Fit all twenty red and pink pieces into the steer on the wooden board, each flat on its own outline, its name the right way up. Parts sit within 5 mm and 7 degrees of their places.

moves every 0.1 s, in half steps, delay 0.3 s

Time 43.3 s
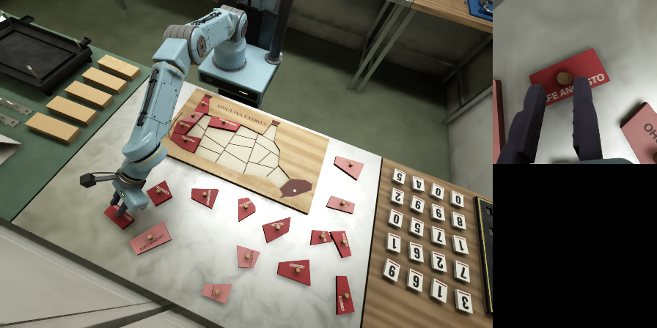C561 R424663303448573456436500577025e468609404

R489522492
R493524490
R498520492
R500512496500500500474
hold
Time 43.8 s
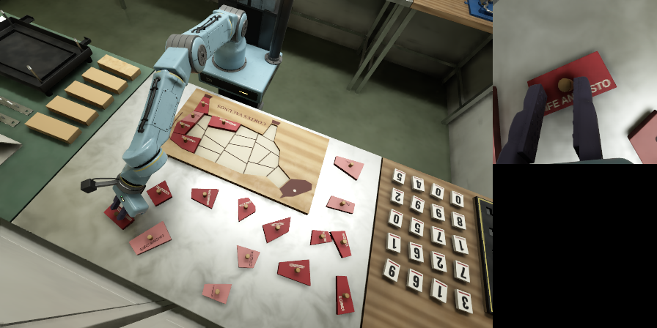C561 R423667301447573457437500577025e468615402

hold
hold
hold
hold
hold
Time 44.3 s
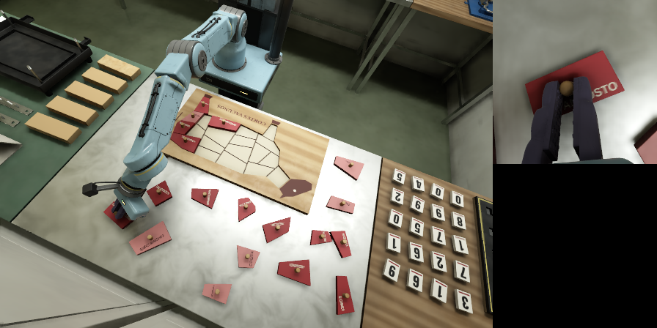C561 R423670300447573457437500577011e468618401

hold
R500476500
R503454501
R508442507500498500500
R518448513
R532456529500496500500e503418532
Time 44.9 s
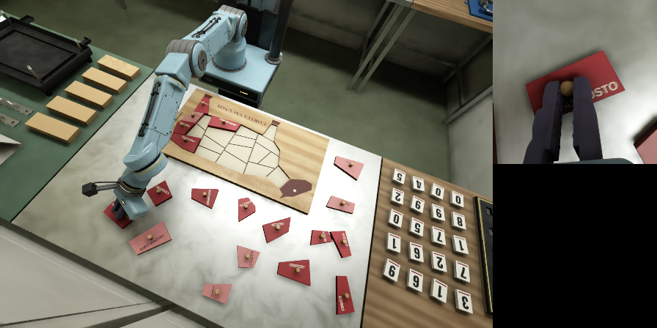C561 R423668300447573457436500577010e468617401

R548468541500494500500e507404541
R558478554500494500500
R566486561500492500500
R571488565502492499500
R581492571502492499500
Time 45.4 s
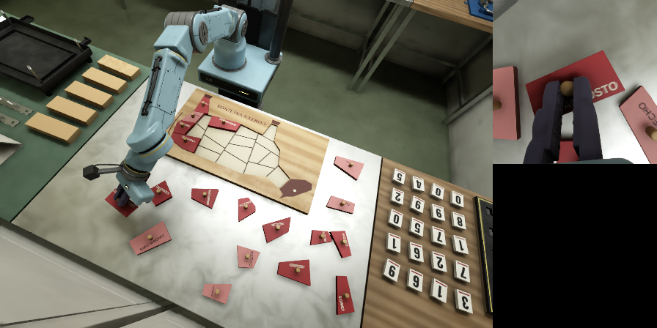C561 R430655306448573455434500575010e470599407

R589496578502490499500
R594500585502490499500
R592506586502490499500
R591510584500490500500e549450549
R589512583500490500500
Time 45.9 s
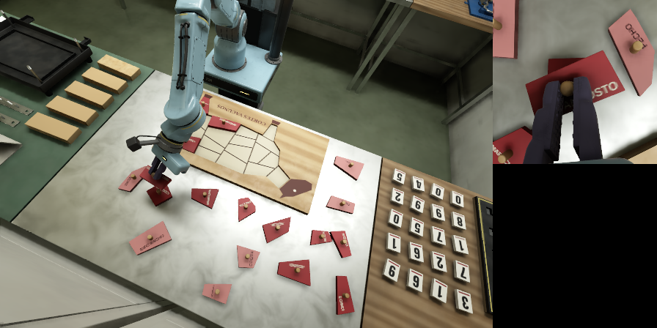C561 R451652325452573451428500569010e481575421

R579516572502492499500
R564518555502494499500
R540522536500496500500
R524526521500496500500
R511532508
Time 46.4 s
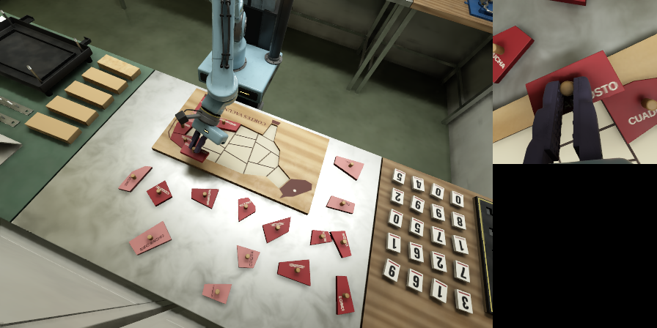C561 R475654348458573446421500562010e495561434

R504530503
R500518500
R500506500
hold
hold
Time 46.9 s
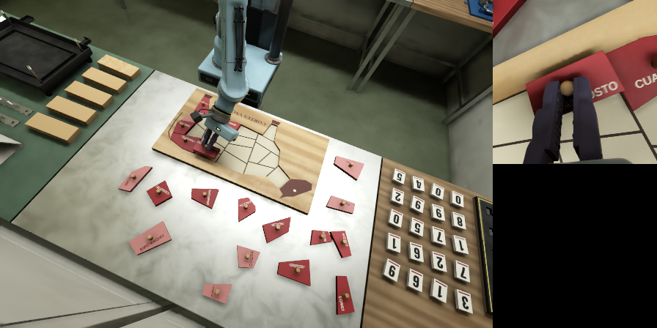C561 R481662353459573445420500560010e498562433

hold
R502502499
R503506501
R503510501
R500514500
R497514499
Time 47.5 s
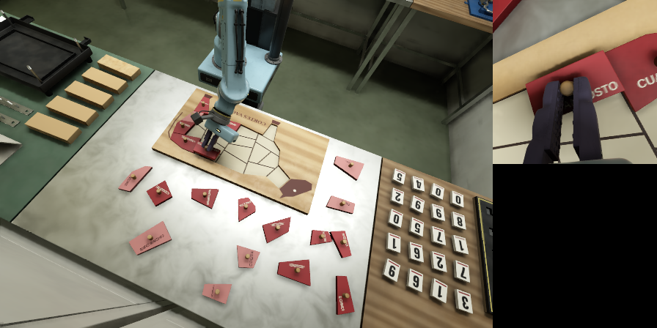C561 R481663353459573445420500560010e498563433

R496512500
R498510501
R500506500
hold
R500502500
